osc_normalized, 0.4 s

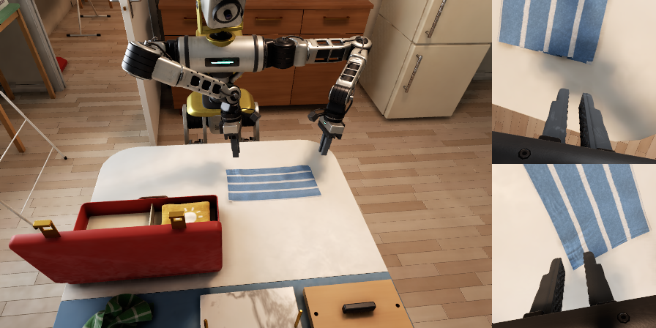R 310 33 85, 26 10 -96, 95 -20 24, 23. L 314 347 76, 21 -14 -97, -98 -2 -21, 14. Base. Camera 1170 -54 841, -72 10 -68, 11 99 3

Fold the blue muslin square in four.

[0.090, 0.124, 0.039, 0.035, 0.116, -0.351, 0.44, 0.000, 0.000, 0.000, 0.000, 0.000, 0.000, 0.75, 0.000, 0.000, 0.000]
